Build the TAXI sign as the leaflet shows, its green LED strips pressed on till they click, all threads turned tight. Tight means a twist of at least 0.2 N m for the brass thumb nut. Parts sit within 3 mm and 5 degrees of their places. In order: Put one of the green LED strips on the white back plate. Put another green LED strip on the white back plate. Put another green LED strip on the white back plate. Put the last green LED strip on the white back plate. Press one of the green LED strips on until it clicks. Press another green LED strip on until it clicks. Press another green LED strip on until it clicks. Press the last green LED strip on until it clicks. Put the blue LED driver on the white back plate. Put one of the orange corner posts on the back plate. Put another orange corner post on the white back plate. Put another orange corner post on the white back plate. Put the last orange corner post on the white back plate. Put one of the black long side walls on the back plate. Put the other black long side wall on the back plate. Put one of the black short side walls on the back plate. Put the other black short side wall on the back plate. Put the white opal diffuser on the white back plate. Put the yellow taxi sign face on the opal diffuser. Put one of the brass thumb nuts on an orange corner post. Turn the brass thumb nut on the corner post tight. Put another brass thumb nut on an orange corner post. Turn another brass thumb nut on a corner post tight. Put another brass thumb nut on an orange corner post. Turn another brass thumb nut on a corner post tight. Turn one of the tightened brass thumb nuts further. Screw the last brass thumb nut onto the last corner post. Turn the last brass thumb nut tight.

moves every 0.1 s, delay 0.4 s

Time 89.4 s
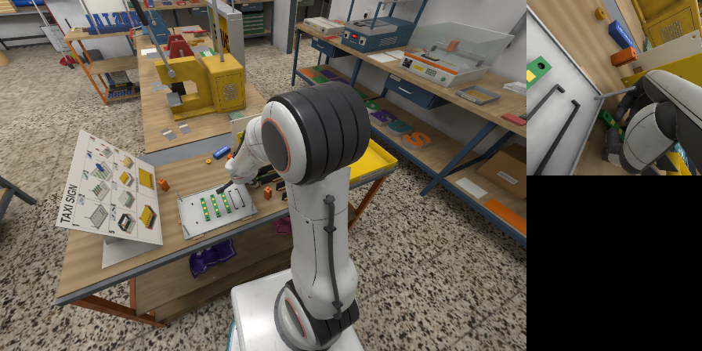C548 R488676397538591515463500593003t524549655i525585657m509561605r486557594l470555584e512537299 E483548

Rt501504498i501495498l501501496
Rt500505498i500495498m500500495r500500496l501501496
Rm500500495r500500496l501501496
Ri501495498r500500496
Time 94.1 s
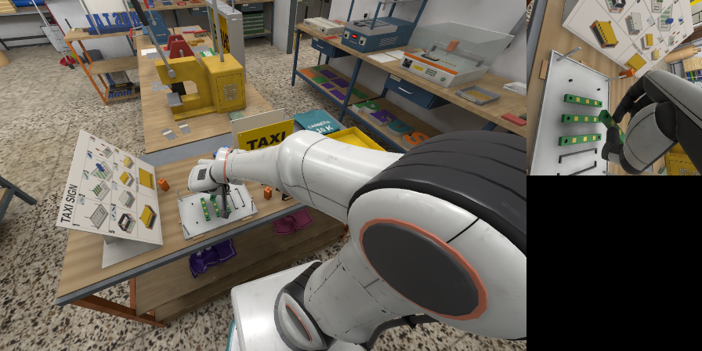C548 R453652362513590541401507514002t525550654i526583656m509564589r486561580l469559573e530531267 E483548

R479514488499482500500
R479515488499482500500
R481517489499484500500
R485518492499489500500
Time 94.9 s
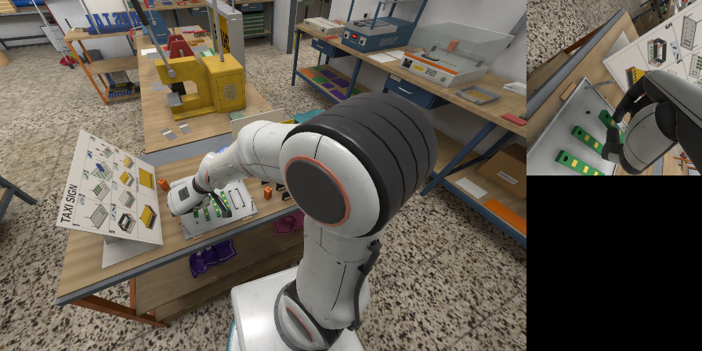C548 R434664352494591542408511463002t525550654i526583656m509564589r486561580l469559573e518532282 E483548

Rt500502499i500498500l501500500
R502502499500500500500m500499503r500499502l501499502
R502506498502499499500m500499504r500499504l501498503
R502509498503499498500m500499505r500499504l501499503
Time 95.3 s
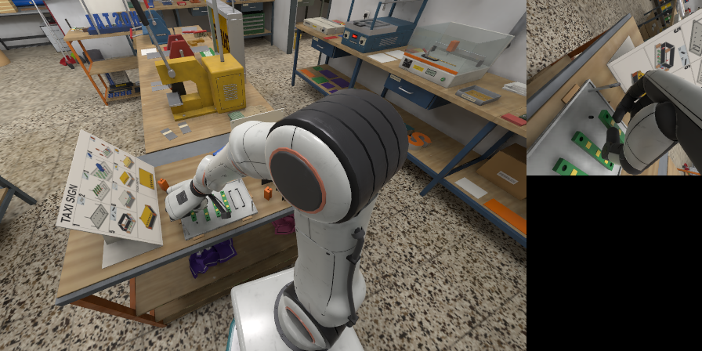C548 R431667351492591541409510459002t525550654i526583656m509564589r486561580l469559573e514533285 E483548

R502509498504499498500l501499503
R502506498503499499500
R502502499
hold
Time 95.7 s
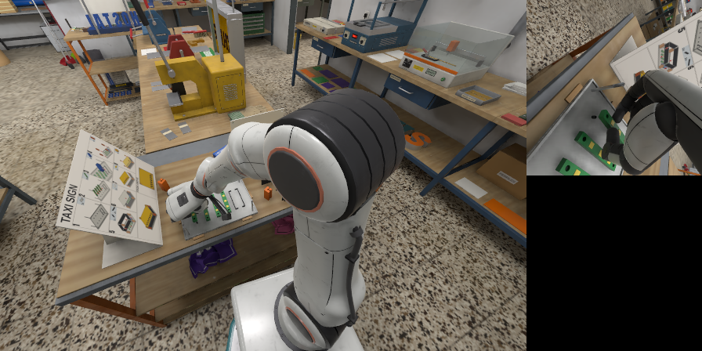C548 R432669350493590542410512458002t524550654i525583657m509563593r486559583l469558575e514533286 E483548

hold
hold
R501500499500498501500
R501500499499497501500
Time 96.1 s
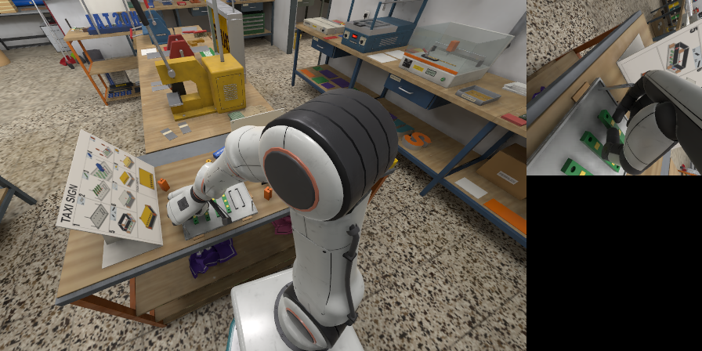C548 R432672350494589545410515458002t524550654i525583657m509562595r486559585l470557577e513533286 E483548

R501501499499498501500
R501502500
R502503500
R502503500
R501503499i501497498m500500501
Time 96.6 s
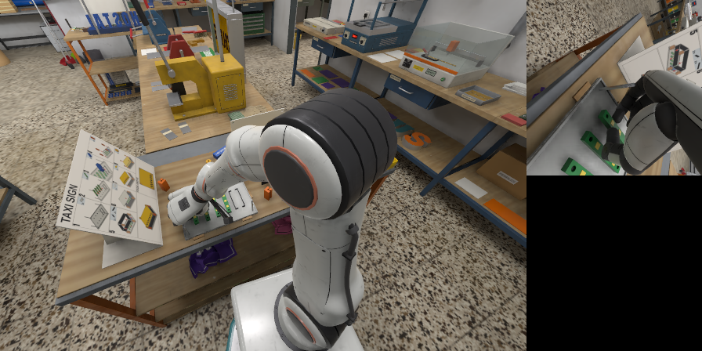C548 R432672350492589544411514456002t524550654i525583657m509562595r486559585l470557577e513533287 E483548

R501501499t501503499i501496498m499500500l500500499
Rm500501498r500501498l500501498
Rt501504499i501495498m500501497r500501497
Rt500503499i500496498m500500498
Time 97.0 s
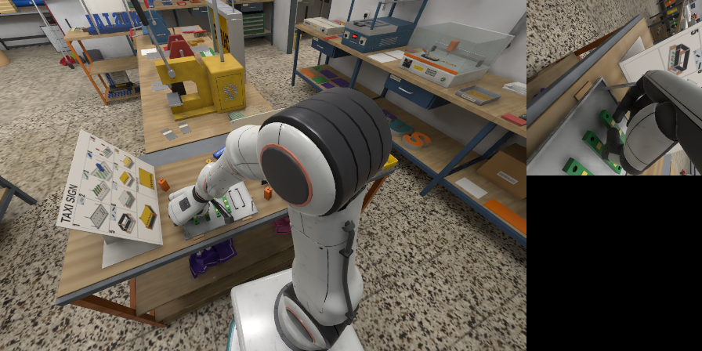C548 R432673350491589544412513455002t524550654i525583657m509562595r486559585l470557577e512534288 E483548

Rt500501499i500499499m500499501r500499501l500500501
Rt500499500i500501500m500499502r500499502l500499501
Rt500499500i500502500l500499501
Rt500498500i500502500
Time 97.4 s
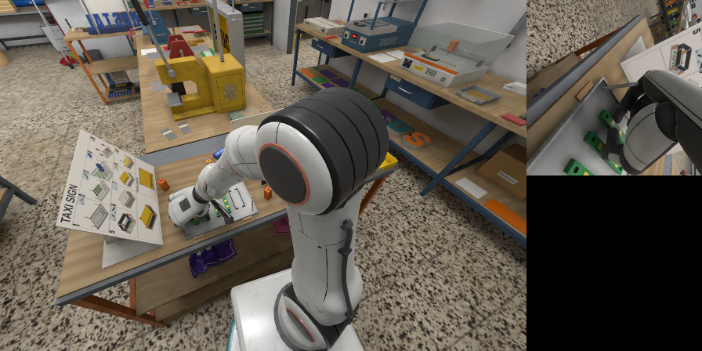C548 R432673350491589544412513455002t524550654i526583657m509563593r486560583l469558575e512534288 E483548

Rt500498500i500502500
Ri500502500m500500504r500499503l501500502
Rm500500507r500499506l501499506
R501497500m500500508r500499507
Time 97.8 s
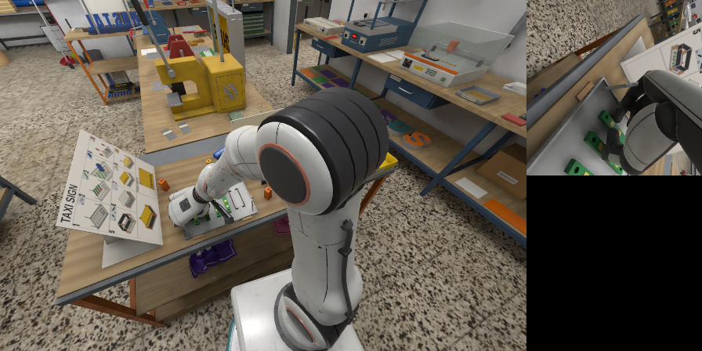C548 R432674350491589544412513455003t524549655i526584657m509562594r486559584l469557576e512534288 E483548

R501489500m500500503r500499506l501499505
R501478500500501500500m500500503
R501468500499505501500m500500503
R500461500498508502500l500500501
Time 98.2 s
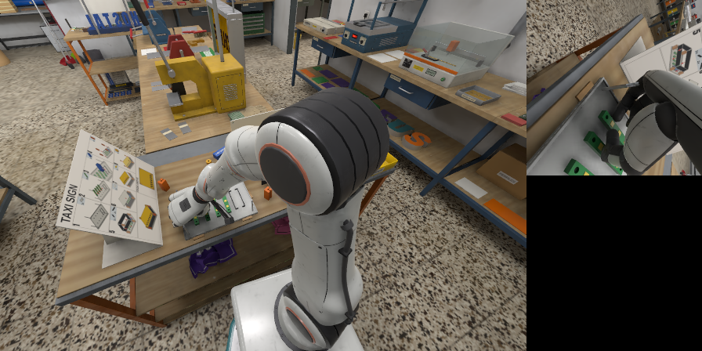C548 R432673350491589544412513455006t524547655i525587657m509562599r486558587l469557579e512534288 E483548

R500455500498511502500
R500454500497513502500
R500463501497515502500
R500475501497516502500t500502500i500497500
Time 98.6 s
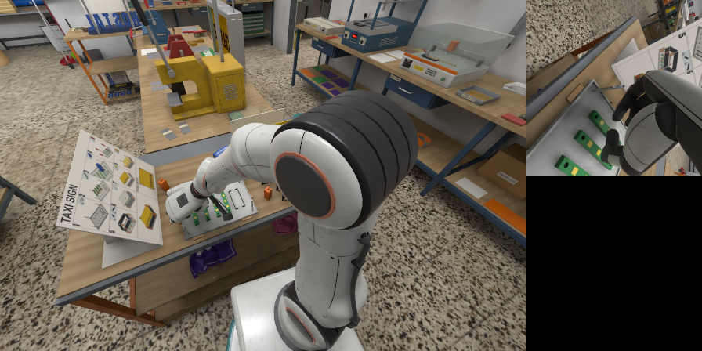C548 R432665350492589544410513458006t524547655i525587657m509562604r486557593l470555584e517532283 E483548

R499486501497517502500t501502499i500498499
R499494502497518503500t500502500i500498500
R500501502497518503500i500498499
R500505501497517503500i500499500
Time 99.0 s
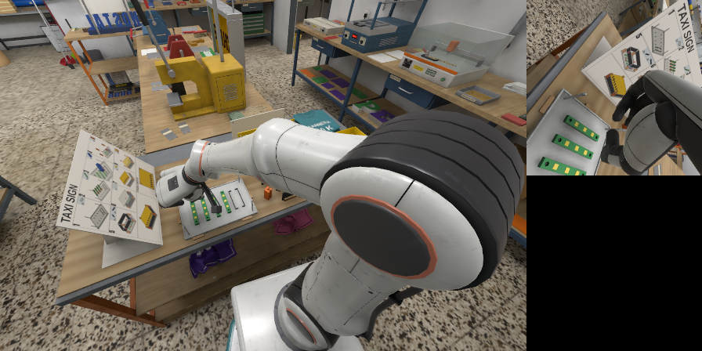C548 R432647350497591542403508475006t524547655i525587657m509562605r486557593l470555584e526531272 E483548

R500508501498515503500t500501499i500498499
R501509501498514503500t501500500i500500501
R501508501498513502500t500500501
R500507501498512502500
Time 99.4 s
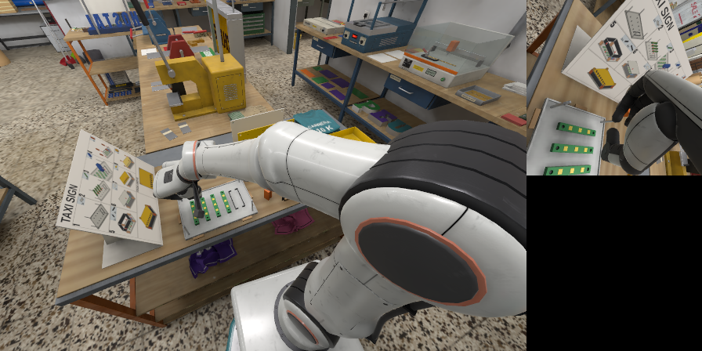C548 R432644351505593537400504502003t524549654i526584657m509562605r486557593l470555584e528531270 E483548

R500507501498511502500i500500499
R501507501498511502500i500500499
R501506502499511502500
R501507502499511502500t500500499
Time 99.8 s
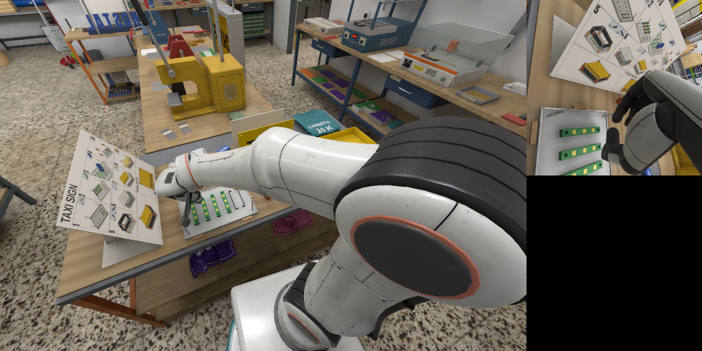C548 R432648351509594532403501524002t525549655i526584657m509562605r486557593l470555584e527531271 E483548

R501507502498512502500
R501508502498514502500
R500508502498515503500
R501509502498516503500
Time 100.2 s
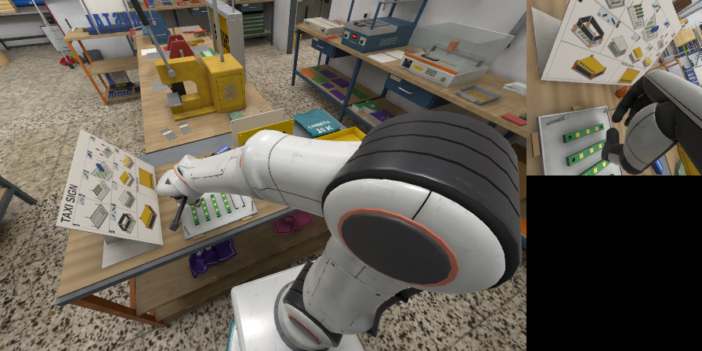C548 R432651352511596527408499540002t524549655i526584656m509562605r486557593l470555584e525531272 E483548

R501510503498517503500
R500510503498517503500
R501511503497517503500
R501510502497517503500
